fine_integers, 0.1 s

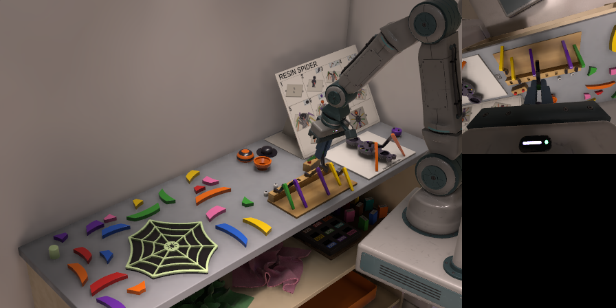R 435 -33 147, 25 -5 -97, 30 95 3, 8. Base. Camera -399 1454 1108, 54 -68 -50, -78 -62 0
43547,-3261,14666,4482,28531,-169,771,0,0,0

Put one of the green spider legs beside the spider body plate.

43022,-9402,15590,8213,27784,-144,0,1,0,-1
